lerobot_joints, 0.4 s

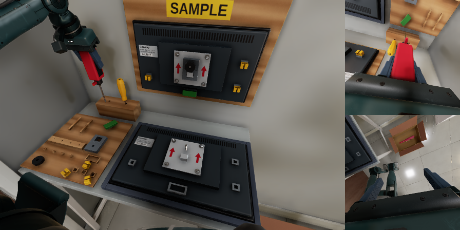R joints 107 78 -74 126 -67 114 -127, 305 -325 316, 0 -1 -100, 0 -100 1, 110. L joints 101 76 -83 83 85 -89 17, 499 516 285, 33 5 -94, -17 98 -1, 42. Torso joints 394. Base. Head 24 41. Camera 106 35 529, 69 31 -66, 41 -91 0
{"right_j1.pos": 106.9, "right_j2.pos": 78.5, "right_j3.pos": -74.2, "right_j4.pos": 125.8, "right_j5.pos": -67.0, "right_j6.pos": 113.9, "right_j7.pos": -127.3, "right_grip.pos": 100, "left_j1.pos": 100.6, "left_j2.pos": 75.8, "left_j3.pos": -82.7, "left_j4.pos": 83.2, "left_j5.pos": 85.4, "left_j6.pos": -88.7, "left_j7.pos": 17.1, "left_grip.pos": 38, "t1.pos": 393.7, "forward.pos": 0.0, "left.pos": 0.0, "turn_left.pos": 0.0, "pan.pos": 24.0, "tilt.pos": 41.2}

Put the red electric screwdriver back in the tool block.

{"right_j1.pos": 106.9, "right_j2.pos": 78.6, "right_j3.pos": -74.1, "right_j4.pos": 125.8, "right_j5.pos": -66.9, "right_j6.pos": 113.9, "right_j7.pos": -127.4, "right_grip.pos": 100, "left_j1.pos": 96.2, "left_j2.pos": 65.6, "left_j3.pos": -82.8, "left_j4.pos": 61.1, "left_j5.pos": 84.5, "left_j6.pos": -82.4, "left_j7.pos": 4.8, "left_grip.pos": 29, "t1.pos": 393.9, "forward.pos": 0.0, "left.pos": 0.0, "turn_left.pos": 0.0, "pan.pos": 24.0, "tilt.pos": 41.2}
